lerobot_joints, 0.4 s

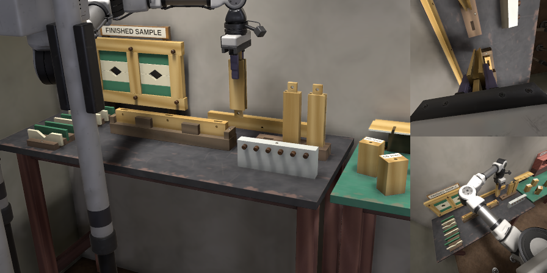R joints -24 104 91 94 77 88 21, 734 -219 232, 1 0 -100, -100 1 -1, 22. Torso joints 671. Base. Camera -643 -821 630, 82 43 -37, 45 -89 -4
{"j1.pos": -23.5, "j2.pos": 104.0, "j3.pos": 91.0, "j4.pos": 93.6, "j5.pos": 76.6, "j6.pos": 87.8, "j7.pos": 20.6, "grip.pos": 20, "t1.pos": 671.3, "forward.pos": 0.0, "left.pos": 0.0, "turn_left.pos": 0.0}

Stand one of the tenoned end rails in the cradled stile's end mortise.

{"j1.pos": -38.2, "j2.pos": 104.4, "j3.pos": 88.8, "j4.pos": 102.1, "j5.pos": 76.0, "j6.pos": 88.0, "j7.pos": 26.4, "grip.pos": 0, "t1.pos": 671.3, "forward.pos": -0.1, "left.pos": -0.1, "turn_left.pos": 0.0}
